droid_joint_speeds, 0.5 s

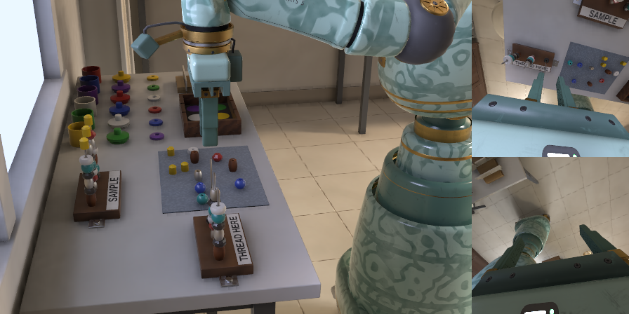R joints 1 120 20 136 -88 90 -157, 334 -307 277, 0 0 -100, 0 -100 0, 110. L joints 63 58 -34 73 114 -134 59, 522 513 157, 1 0 -100, 12 -99 0, 26. Torso joints 283. Camera 501 1329 520, -2 -90 -44, -100 2 -1

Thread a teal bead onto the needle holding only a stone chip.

[0.02, 0.00, 0.00, 0.00, 0.00, 0.01, 0.00, 0.00, -0.26, -0.22, 0.02, 0.15, -0.33, 0.28, 0.08, 0.76, -0.003]
